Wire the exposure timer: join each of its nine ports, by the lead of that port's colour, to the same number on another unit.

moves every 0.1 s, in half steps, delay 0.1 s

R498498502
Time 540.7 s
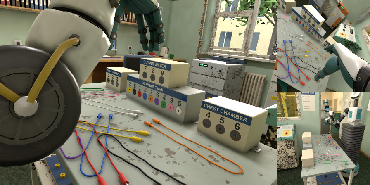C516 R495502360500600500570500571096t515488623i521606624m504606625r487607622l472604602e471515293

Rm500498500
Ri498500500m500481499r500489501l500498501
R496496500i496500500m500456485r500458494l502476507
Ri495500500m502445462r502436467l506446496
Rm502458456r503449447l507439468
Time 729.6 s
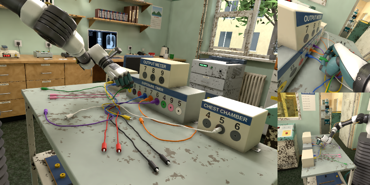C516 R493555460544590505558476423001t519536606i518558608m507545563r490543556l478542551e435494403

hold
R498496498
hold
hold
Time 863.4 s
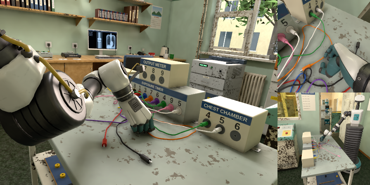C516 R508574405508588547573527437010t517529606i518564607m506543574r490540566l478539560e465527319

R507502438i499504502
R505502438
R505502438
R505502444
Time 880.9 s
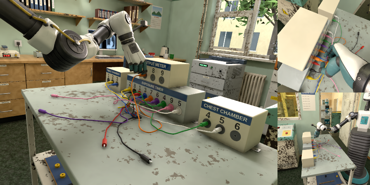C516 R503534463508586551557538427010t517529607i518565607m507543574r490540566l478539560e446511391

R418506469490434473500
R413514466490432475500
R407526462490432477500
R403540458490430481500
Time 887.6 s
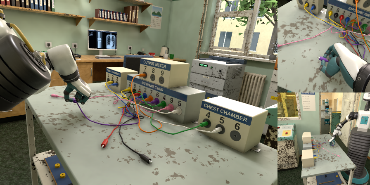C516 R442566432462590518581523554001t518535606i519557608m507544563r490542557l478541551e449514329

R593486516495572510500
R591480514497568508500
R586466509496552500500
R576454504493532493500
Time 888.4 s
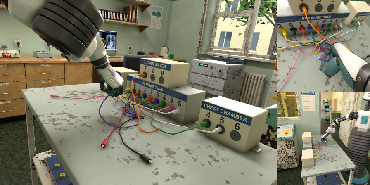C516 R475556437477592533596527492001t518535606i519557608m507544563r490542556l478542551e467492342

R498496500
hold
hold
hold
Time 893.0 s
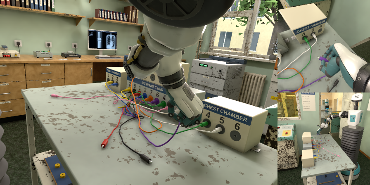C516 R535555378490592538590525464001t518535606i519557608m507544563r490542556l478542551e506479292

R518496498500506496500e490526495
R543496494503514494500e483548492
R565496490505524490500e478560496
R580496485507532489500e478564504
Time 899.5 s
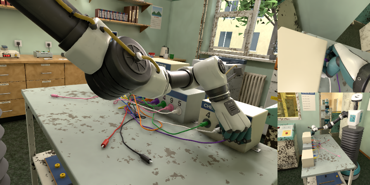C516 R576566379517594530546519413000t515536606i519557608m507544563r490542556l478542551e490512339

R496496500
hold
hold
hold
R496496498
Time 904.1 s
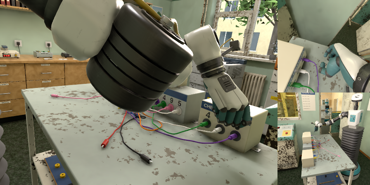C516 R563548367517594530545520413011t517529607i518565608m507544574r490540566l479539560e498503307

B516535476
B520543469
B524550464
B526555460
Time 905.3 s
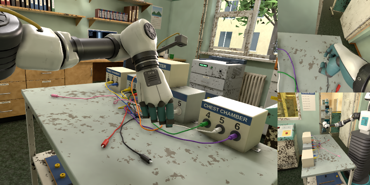C516 R518547361526594523515519403011t517529607i518565608m507544574r490540566l479539560e440503324

B519541471
B514532477
B510523483
B506513490
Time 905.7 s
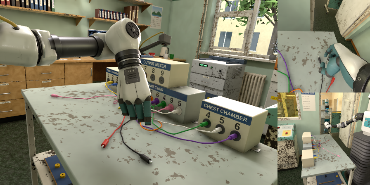C516 R508547363527594520507519402011t517529607i518565608m507544574r490540566l479539560e426503332

R498498498
hold
hold
hold
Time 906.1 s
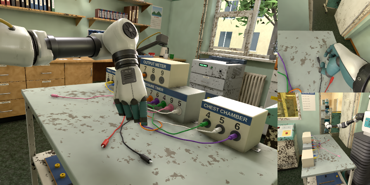C516 R507548362527594520506519402011t517529607i518565608m507544574r490540566l479539560e423504334

hold
hold
hold
hold
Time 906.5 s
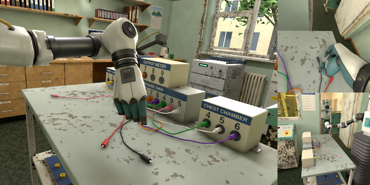C516 R506547363528594520506519402011t517529607i518565608m507544574r490540566l479539560e423504334

hold
R492512501496512496500t500498500i500501500
R484528501491524493500
R478548504485536489500
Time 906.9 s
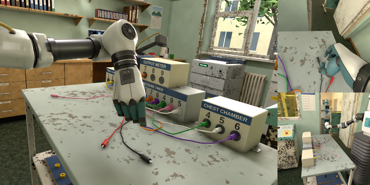C516 R506549362530594517501518402012t517528607i518566608m507544574r490540566l479539560e423505335

R477554506481542486500
R477560508479544488500
R481554506479542490500
R484544505483534492500
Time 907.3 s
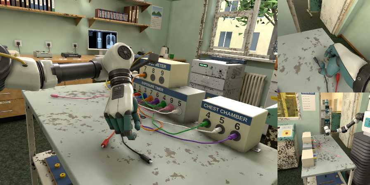C516 R502560362539592496475506403013t517527607i518566608m507544574r490540566l479539560e418519352

R488530501486522495500
R492514499492512497500
hold
hold
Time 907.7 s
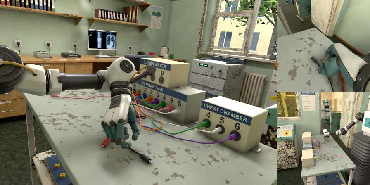C516 R501566362540590483461500408013t517527607i518566608m507544574r490540566l479539560e417523364

hold
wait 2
R500496498
hold
hold
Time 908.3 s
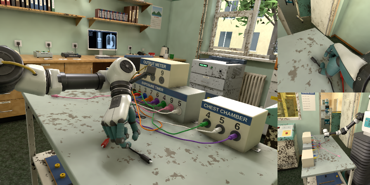C516 R501566362540590483461500408013t517527607i518566608m507544574r490540566l479539560e417523364

hold
R510504495
R523512490500500498500
R533522485
R533526487
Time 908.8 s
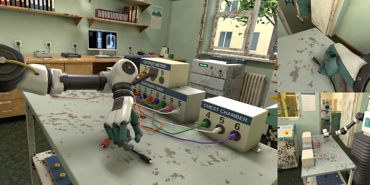C516 R503568361540590483461500408013t517527607i518566608m507544574r490540566l479539560e418522366

R525528490
R514524495
R504518496
R500510498
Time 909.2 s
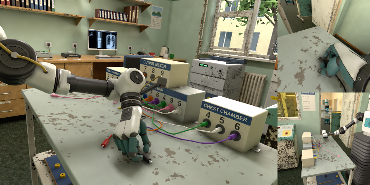C516 R509573359540590483461500408013t517527607i518566608m507544574r490540566l479539560e422519372

R498504500
hold
hold
hold
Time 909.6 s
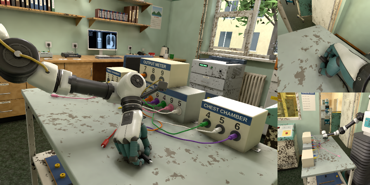C516 R510576358541590483461500408013t517527607i518566608m507544574r490540566l479539560e423518374

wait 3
R496496500
hold
hold
R496496500t500505500i500495500
hold
Ri500495500
Rt500502500i500495500
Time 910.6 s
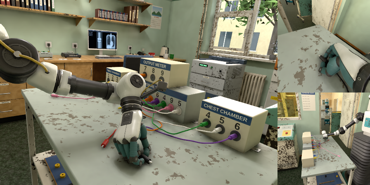C516 R509576358541590483461500408008t517530607i518563608m507544574r490540566l479539560e422518373

Rt500502500i500495500
Rt501501498i501496498r500500499
Rt501511494i502489493m500500497r500500498l500500498
Rt502520488i504482487r500500497
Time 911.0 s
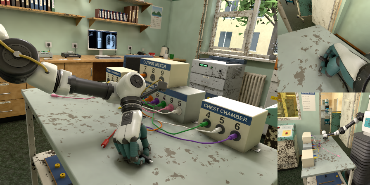C516 R509576358541590483461500408005t518532606i518559607m507544574r490540566l479539559e422518373

Rt503522487i505481486m500500497r500500497l501500497
Rt504522488i505479486m500500497r500500497
Rt504522488m500500497r500500497l501501497
Rm500500497r500500497
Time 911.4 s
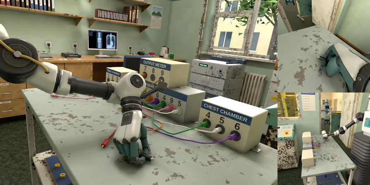C516 R509576358541590483461500408000t517535605i519557607m507544570r490540562l479539556e422518373

Ri505478484m500500497r500500497l500500498
Rm500500497r500501497l500500498
hold
R496492500t504522486m500500497r500501498l500501498
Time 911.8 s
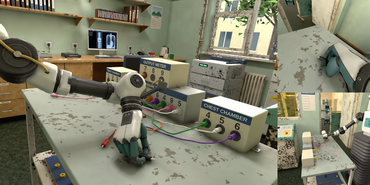C516 R509576358541590483461500408000t517536605i519557608m507544567r490540559l479540554e422518373

R496474500
R496450502502498498500
R495428512508490497500m500501499r500501499l500501499
R490420527514482497500
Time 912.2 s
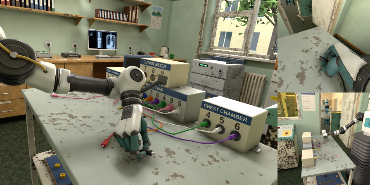C516 R509570359541590484462501407000t517536605i519557608m507544564r490541557l478541552e422519371

R486418549522472496500
R482424567529464494500i505478483r500501499
R482432573531462495500
R484442569530462499500
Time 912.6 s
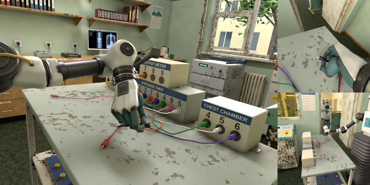C516 R507555370545589507482517403000t517536605i519557608m507545563r490542556l478542551e419519356

R487456557524470500500
R490468543518478502500
R494480526512486501500
hold
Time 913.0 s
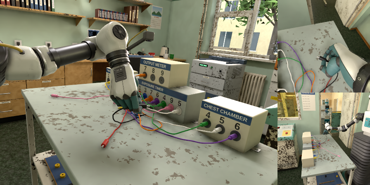C516 R505547381542586529500532405000t517536605i519557608m507545563r490542556l478542551e420516347

hold
hold
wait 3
R500498502
Rt504521487r499501500
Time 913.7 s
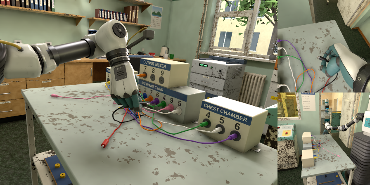C516 R505547382541586531501533406000t517536605i519557608m507545563r490542556l478542551e420514345

hold
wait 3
B500499503
B498495512
B495489528
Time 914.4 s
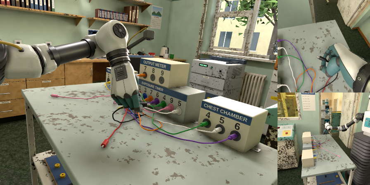C516 R505547382541586531502533406001t517536605i519557608m507545563r490543556l478542551e420515346

R500498498 B493482545
B492477558
B491473567
B490471573
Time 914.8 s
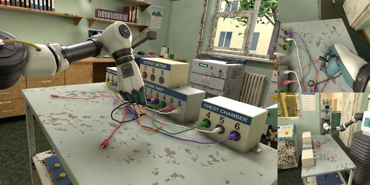C516 R509547396538586535512533407001t517536605i519557608m507545563r490543556l478542551e429514351

B490471573
B490473568
B491477560
B493482547
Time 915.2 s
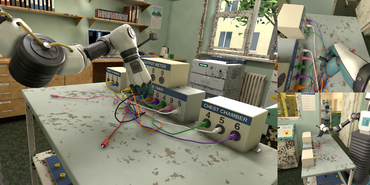C516 R513547423530586542531533411001t517536605i519557608m507545563r490543556l478542551e443515362

B496488531
B498494515
hold
hold
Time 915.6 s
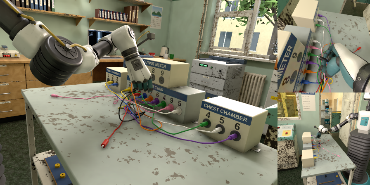C516 R512547436525586545540533415001t517536605i519557608m507545563r490543556l478542551e449515369

Rt505521488i506478482
hold
hold
hold
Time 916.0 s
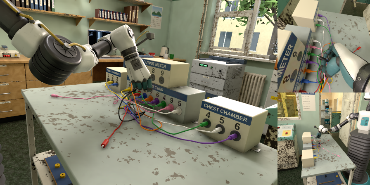C516 R512547436525586545540533414001t518536605i518557608m507545563r490543556l478542551e449515369

hold
hold
hold
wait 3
R482486502502494502500
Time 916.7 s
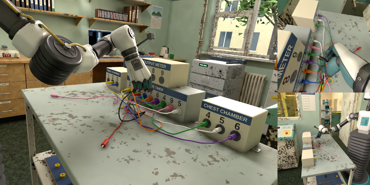C516 R512547436525586545540533414001t518535605i518557608m507545563r490543556l478542551e449515368

R461476509504486504500
R440464523507474509500
R437464537509470511500
R469476554507474509500
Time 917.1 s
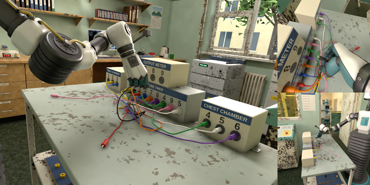C516 R505544438519585549546537419001t518535605i518557608m507545563r490543556l478542551e451512364

R513494561503482506500
R533506555502490504500
R533508539
R519504518
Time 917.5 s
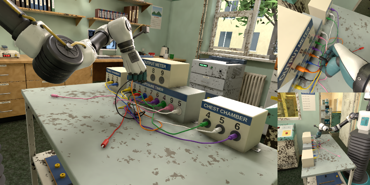C516 R504542449507584554555542428001t518535605i518557608m507545563r490543556l478542551e449515374

hold
hold
hold
R498496500
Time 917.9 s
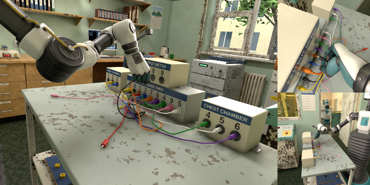C516 R507543452507584554555542428001t518535605i518557608m507545563r490543556l478542551e448516378

hold
hold
hold
R496496500
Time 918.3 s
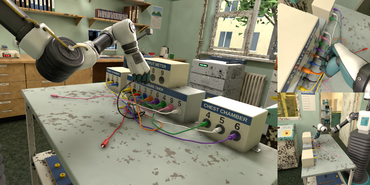C516 R507543452507584554555542428001t518535605i518557608m507545563r490543556l478542551e448516379

hold
R498496500500498500500
R504496502
R509496507502496498500t504521489i506478481
R513496509502494498500
R513496509502494496500
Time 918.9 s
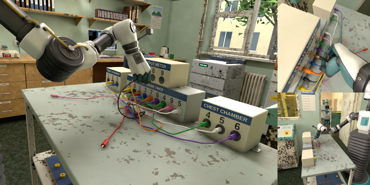C516 R508543452506584554556542429001t518535605i518557607m507545563r490543556l478542551e448515379

R513496509502494496500
R511498509502494498500
R511496509502494498500
R511496509502494498500
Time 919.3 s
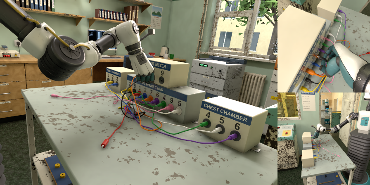C516 R511543454505583556560542432001t518535606i519557607m507545563r490543556l478542551e448515381

R509496507
R507496507
R504494504
R502492502
